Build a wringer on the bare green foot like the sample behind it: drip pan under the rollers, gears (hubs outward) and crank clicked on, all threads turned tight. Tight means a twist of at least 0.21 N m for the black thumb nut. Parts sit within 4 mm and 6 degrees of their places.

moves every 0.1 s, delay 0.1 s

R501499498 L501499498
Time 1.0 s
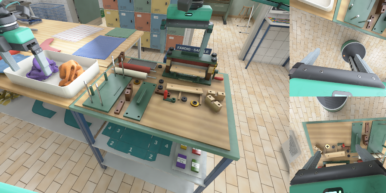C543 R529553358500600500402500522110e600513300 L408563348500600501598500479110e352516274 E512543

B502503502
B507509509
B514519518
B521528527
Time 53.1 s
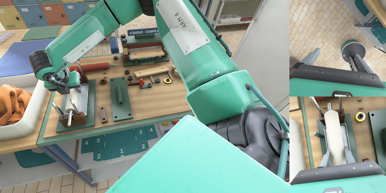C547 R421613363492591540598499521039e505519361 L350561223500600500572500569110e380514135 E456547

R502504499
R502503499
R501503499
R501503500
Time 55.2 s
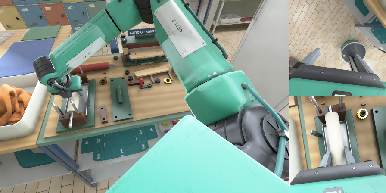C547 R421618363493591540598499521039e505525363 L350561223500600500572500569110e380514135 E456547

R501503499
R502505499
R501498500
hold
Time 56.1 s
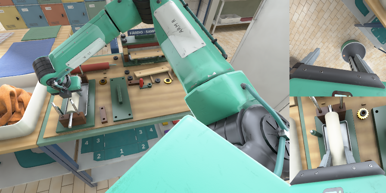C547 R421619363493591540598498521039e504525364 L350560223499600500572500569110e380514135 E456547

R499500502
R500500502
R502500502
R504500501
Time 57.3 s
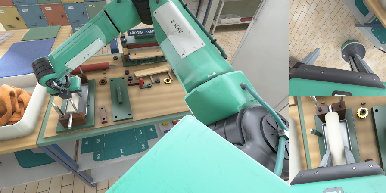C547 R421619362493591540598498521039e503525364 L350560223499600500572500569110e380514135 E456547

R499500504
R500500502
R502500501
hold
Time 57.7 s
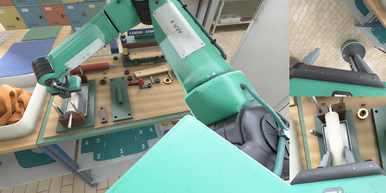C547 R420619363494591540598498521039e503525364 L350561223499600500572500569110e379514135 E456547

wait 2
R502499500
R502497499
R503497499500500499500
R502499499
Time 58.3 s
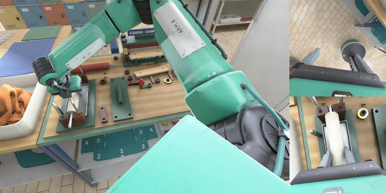C547 R421619363493591540598498521039e504525364 L350561223500600500572500569110e380514135 E456547

R502501499
R501504499
R501506499
R501498500
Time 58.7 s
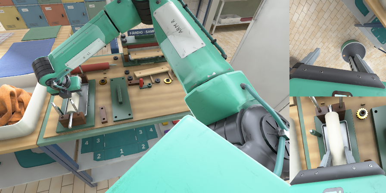C547 R421619363494591540598497521039e504525364 L350560223499600500572500569110e380514135 E456547

hold
R501498500
hold
hold
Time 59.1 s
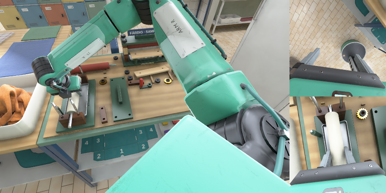C547 R421619363494591540598497521039e504525363 L350561223500600500572500569110e380514135 E456547

hold
R503499501
R505500501
R505500500
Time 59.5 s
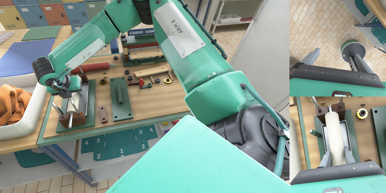C547 R421619363494591540598497521039e504525364 L350560223500600500572500569110e380514135 E456547

R503500497
R501500496
R499500496
R497500499
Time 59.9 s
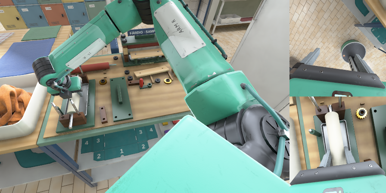C547 R422619362494591540598497521039e504525364 L350560223499600500572500569110e380514135 E456547

R496500501
R498500503
R499500505500500500500
R500500506
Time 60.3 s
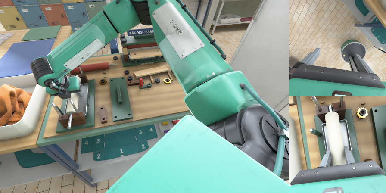C547 R420619363495591540598497521039e502526364 L350560223499600500572500569110e379514135 E456547

R502500504
R505500502
R506500500
R504500498
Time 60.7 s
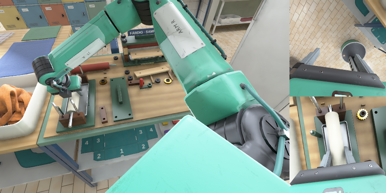C547 R421619364495591540598497521039e504526364 L350561223500600500572500569110e380514135 E456547

R500500497
hold
hold
hold
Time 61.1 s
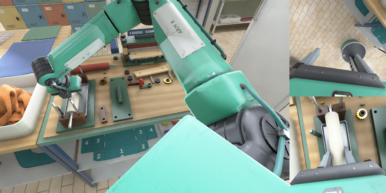C547 R421619363495591540598496521039e503526364 L350560223499600500572500569110e380514135 E456547

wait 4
R501500500
R502500500
R501500499
R501500498
hold
R500500500
hold
R500500501
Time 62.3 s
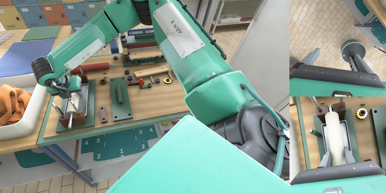C547 R421619363495591540598496521039e503526364 L350560223499600500572500569110e380514135 E456547

R500500502
R500500503
R501500503
R503500503
hold
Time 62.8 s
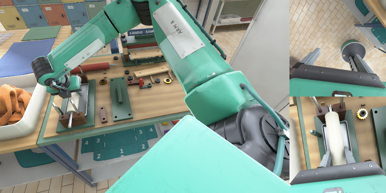C547 R421619363495591540598496521039e503526364 L350561223499600500572500569110e380514135 E456547

R504500501
R504500499
R504500498
R504500497
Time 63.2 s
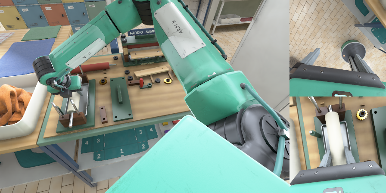C547 R422619363495591540598497521039e504526364 L350561223500600500572500569110e380514135 E456547

R502500496
hold
R502500497
R500500498
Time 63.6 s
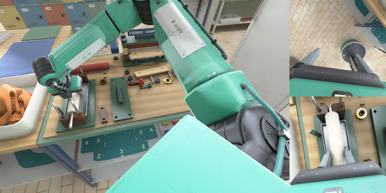C547 R422619362495591540598497521039e504526364 L350560223499600500572500569110e380514135 E456547

R499500499
R498500499
R498500500
R498500501
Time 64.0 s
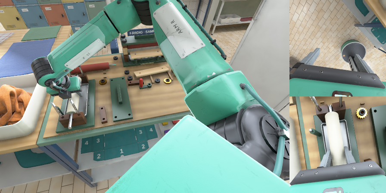C547 R421619362495591540598496521039e503526364 L350560223499600500572500569110e380514135 E456547

R498500502
R499500503
R498500504
R498499504
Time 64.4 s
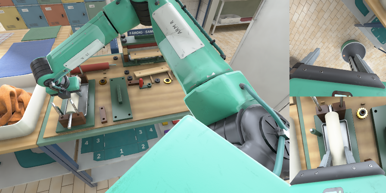C547 R420619363495591540598496521039e502526364 L350560223499600500572500569110e379514135 E456547

R498500504
hold
R499499502
hold
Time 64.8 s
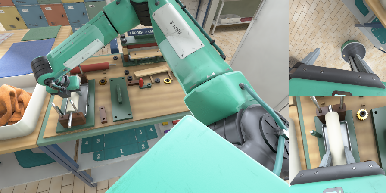C547 R420619364495592540598496521039e503526364 L350560223499600500572500569110e379514135 E456547

R500500501
R501500501
R502499502
R502499501
R504500501
R505500500
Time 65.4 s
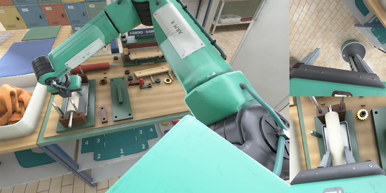C547 R421619364495592540598496521039e504526364 L350561223500600500572500569110e380514135 E456547

R506500500
R505500499
R504500498
R504500497
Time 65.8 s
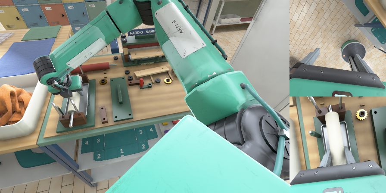C547 R422619364494591540598497521039e505526364 L350561223500600500572500569110e380514135 E456547

R505500497
R506500497
R505500497
hold
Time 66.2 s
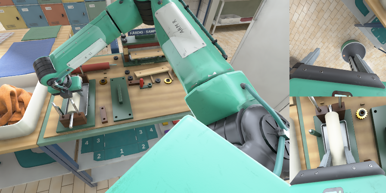C547 R422619363494591540598497521039e505526364 L350561223500600500572500569110e380514135 E456547

R503501500500501500500
R502501500
R500500501
R500501501
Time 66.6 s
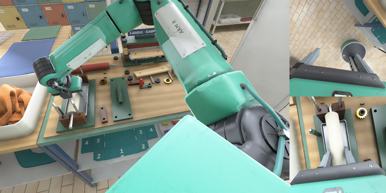C547 R422619362494591540598497521039e505526364 L350560223499600500572500569110e380514135 E456547

R499501501500500500500
R499500500500498500500
R500500500
R501500499
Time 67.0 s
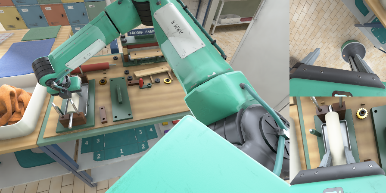C547 R421619363494591540598497521039e504526364 L350560223499600500572500569110e380514135 E456547

R501500498
hold
R500500497
R500500497
R499500497
R499500497500499500500
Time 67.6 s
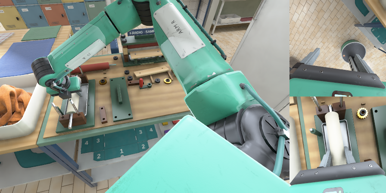C547 R421619362494591540598497521039e504526364 L350560223499600500572500569110e380514135 E456547

R498500498
R497499498
R496500498
R496499498
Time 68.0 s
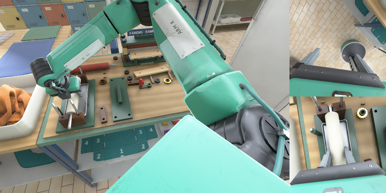C547 R421619362495591540598496521039e503526364 L350560223499600500572500569110e379514135 E456547

R495499499
R497499500500501501500
R499499500500503501500
R501499501500506501500
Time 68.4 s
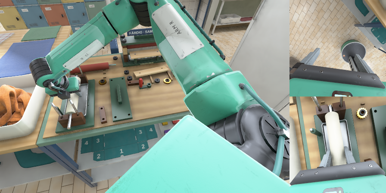C547 R420619362495591540598496521039e502527364 L349560223499600500572500569110e379514135 E456547

R502499501500505501500
R503499500500501501500
R503499500500494501500
R503499500500491501500
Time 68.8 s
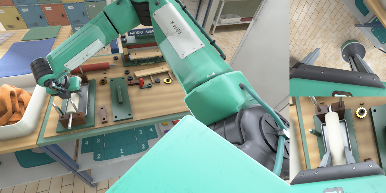C547 R421619362496591540598496519039e503527364 L350561223500600500572500569110e380514135 E456547

R503500500
R503500500500498500500
R502500500500501499500
R503500501
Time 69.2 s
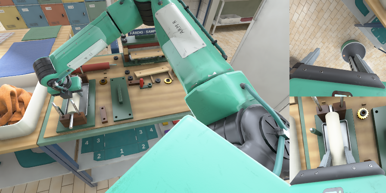C547 R422619362493591540597497523039e505527365 L350561223500600500572500569110e380514135 E456547

R502500501500501500500
R501500502
R500501503
R500500503
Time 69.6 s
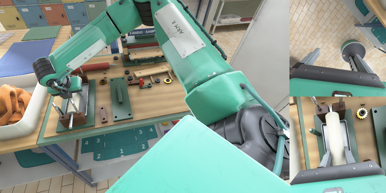C547 R422619362494591540598497522039e505527365 L350560223499600500572500569110e380514135 E456547

R500500503
hold
hold
R502500501
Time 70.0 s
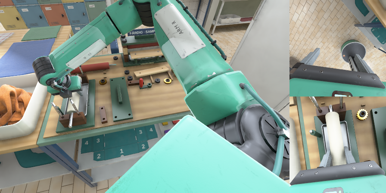C547 R421619363494591540598497522039e504527365 L350561223499600500572500569110e380514135 E456547

R503500501
hold
R503501502
R504500501
R505500501
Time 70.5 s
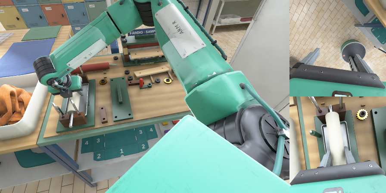C547 R422619364494591540598497522039e505527365 L350561223500600500572500569110e380514135 E456547

R506500502
R506501502
R508501501
hold
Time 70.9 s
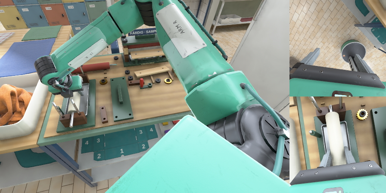C547 R422619364493591540598498522039e506527365 L350561223500600500572500569110e380514135 E456547

R506500500500502499500
R504501500500503499500
R502501500500504499500
R500501500500502499500
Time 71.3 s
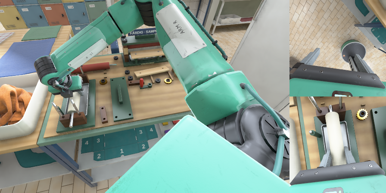C547 R422619363493591540598498521039e506527365 L350560223499600500572500569110e380514135 E456547

R498501500500498499500
R497501500500494500500
R498501500500493500500
R499500500500495500500
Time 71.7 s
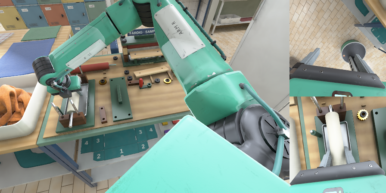C547 R421619364494591540597497523039e504528365 L350560223499600500572500569110e380514135 E456547

R500500499500500500500
R500501499500503500500
R501500500
R503500499
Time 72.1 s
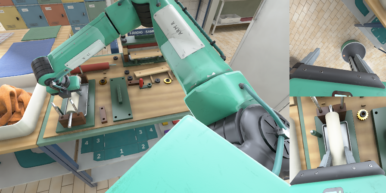C547 R421619363495591540598496521039e504528365 L350561223499600500572500569110e380514135 E456547

R504500499
R505500499
R505500498500501500500
hold
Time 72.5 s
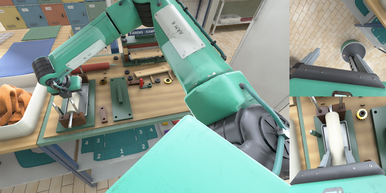C547 R422619363495591540598497521039e505527365 L350561223500600500572500569110e380514135 E456547

R504500499
R505500499
R505501498
R504500497
R504500498
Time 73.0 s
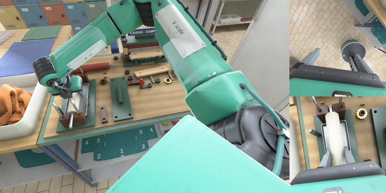C547 R422619363494591540598497521039e505527365 L350561223500600500572500569110e380514135 E456547

R504500499
R503501499
hold
R502500498
R502500498
R501500497
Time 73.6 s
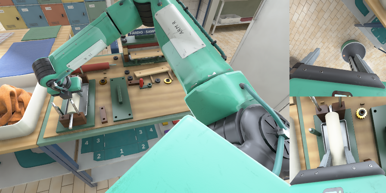C547 R422619362494591541598497521039e505527365 L350560223499600500572500569110e380514135 E456547

R500501497
R499500496
R498500495
R496500495
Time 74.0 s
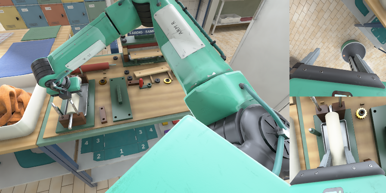C548 R421619362495591541598496521039e504527364 L350560223499600500572500569110e380514135 E456547

R497500495
R497500494
R498500495499501501500
R498500496499498501500
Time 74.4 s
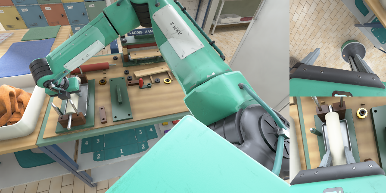C548 R420619361495591541598496521039e502528364 L350560223499600500572500569110e379514134 E456547

R499499497499495501500
R500499499499493501500
R501499500499495500500
R501500501500501500500
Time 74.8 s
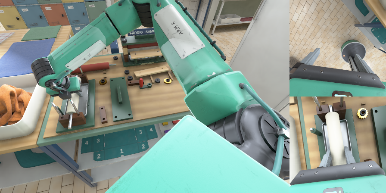C547 R421619362494591541597497522039e504528365 L350560223499600500572500569110e380514135 E456547

R502500501500507500500
R503500501500508501500
hold
R502500500500503500500
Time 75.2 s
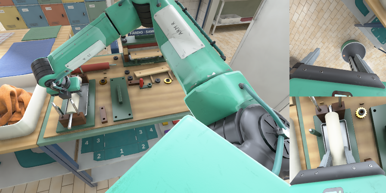C547 R421619362495591541598497519039e504528365 L350561223500600500572500569110e380514135 E456547

R501500501
hold
R500500501
R499500502
R498501503
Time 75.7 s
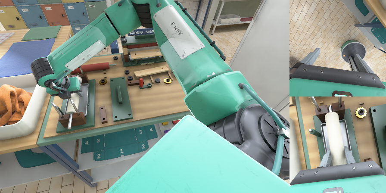C547 R421619362496591541598496519039e504528365 L350560223499600500572500569110e380514135 E456547

R498500503
R497500503
hold
R496500502
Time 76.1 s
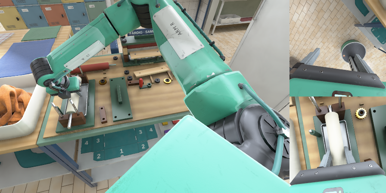C547 R421619363496591541598496519039e503528365 L350560223499600500572500569110e379514135 E456547

R497500501500501501500
R498500501500496501500
R500499500500492501500
R502499500500491501500
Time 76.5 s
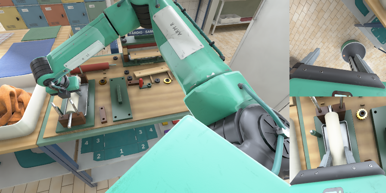C547 R420619363496591541598496520039e503529365 L349560223499600500572500569110e379514135 E456547

R502499499500496501500
R503500499500502501500
R503500499500508500500
R504500499500509500500
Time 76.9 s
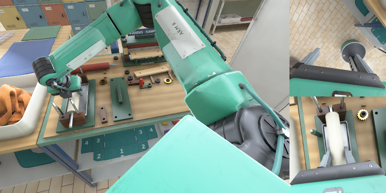C547 R421619363494591540597497522039e505528365 L350560223500600500572500569110e380514135 E456547

R503499500500507500500
R502500502
R503500503
hold
